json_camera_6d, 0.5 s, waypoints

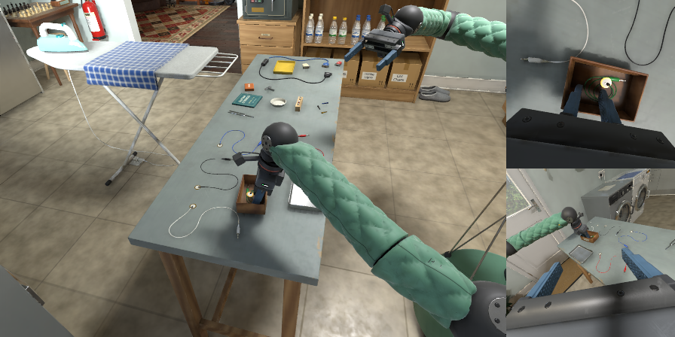R 336 -327 932, -73 67 -16, -57 -46 68, 110. L 11 82 866, -25 71 65, 14 -64 76, 31. Camera 1447, -4 -76 -65
{"right": {"position": [0.336, -0.327, 0.932], "rotation": [-0.381, -0.582, -0.718, -0.571, -0.463, 0.678], "gripper": 0.110}, "left": {"position": [0.011, 0.082, 0.866], "rotation": [-0.957, -0.282, -0.061, 0.141, -0.640, 0.755], "gripper": 0.031}}

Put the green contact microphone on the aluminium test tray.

{"right": {"position": [0.336, -0.327, 0.932], "rotation": [-0.381, -0.582, -0.719, -0.571, -0.463, 0.678], "gripper": 0.110}, "left": {"position": [0.012, 0.091, 0.872], "rotation": [-0.958, -0.282, -0.061, 0.140, -0.640, 0.755], "gripper": 0.031}}
